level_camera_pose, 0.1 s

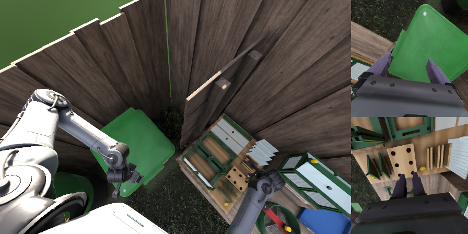R 435 869 -18, 0 100 0, 73 0 68, 20. L -227 784 6, 0 100 0, -88 0 48, 94. Base. Camera 1019, 0 92 39, 100 0 0
R609717245500600500573500568020 L443696252500600500412500548094 B500500500

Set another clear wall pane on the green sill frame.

R609717246500600500573500568020 L444696252500600500412500548094 B543489499
